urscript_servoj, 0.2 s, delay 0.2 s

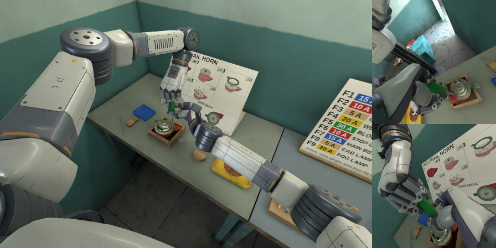R joints 52 -2 -80 73 -8 -25 141, 568 289 164, 4 95 -31, 100 -4 0, 14, tips 15 26 124, 15 66 125, 6 43 74, -10 41 66, -21 39 59. L joints 95 30 -109 55 116 -114 -158, 568 296 207, 0 0 -100, 100 -4 0, 17, tips 16 -24 124, 15 -67 126, 7 -45 62, -10 -43 56, -22 -42 51. Torso joints 776. Base. Head 24 48. Camera 122 32 646, 61 27 -74, 41 -91 0
servoj([0.9158, -0.0315, -1.3938, 1.2682, -0.1346, -0.4422, 2.4612]) # right
rq_move(219) # right
set_thumb([0.015, 0.026, 0.124]) # right
set_index([0.015, 0.066, 0.125]) # right
set_middle([0.006, 0.043, 0.074]) # right
set_ring([-0.010, 0.041, 0.066]) # right
set_little([-0.021, 0.039, 0.059]) # right
servoj([1.6582, 0.5276, -1.9000, 0.9552, 2.0323, -1.9879, -2.7615]) # left
rq_move(210) # left
set_thumb([0.016, -0.024, 0.124]) # left
set_index([0.015, -0.067, 0.126]) # left
set_middle([0.007, -0.045, 0.062]) # left
set_ring([-0.010, -0.043, 0.056]) # left
set_little([-0.022, -0.042, 0.051]) # left
set_torso([0.776])
set_base([0.000, 0.000, 0.0000])
set_head([0.4197, 0.8375])

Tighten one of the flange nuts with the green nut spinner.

rq_move(255) # right
set_thumb([0.016, 0.035, 0.123]) # right
set_index([0.017, 0.055, 0.123]) # right
set_middle([0.006, 0.044, 0.072]) # right
set_ring([-0.010, 0.041, 0.064]) # right
set_little([-0.021, 0.039, 0.057]) # right
rq_move(190) # left
set_thumb([0.015, -0.020, 0.124]) # left
set_index([0.015, -0.074, 0.126]) # left
set_middle([0.007, -0.043, 0.073]) # left
set_ring([-0.010, -0.041, 0.062]) # left
set_little([-0.021, -0.040, 0.058]) # left
set_base([0.000, 0.000, -0.0004])
set_head([0.4180, 0.8374])
